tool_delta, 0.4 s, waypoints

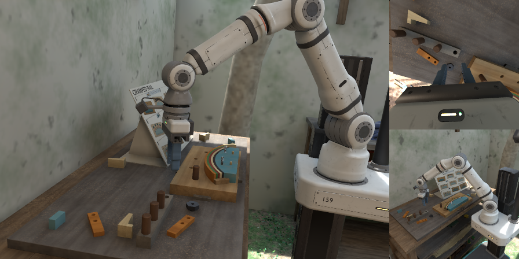R -34 304 821, 0 100 0, -28 0 96, 36. Base. Camera 457, 2 25 97, 100 -7 0

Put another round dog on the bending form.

R540455516500500493500 B500500500
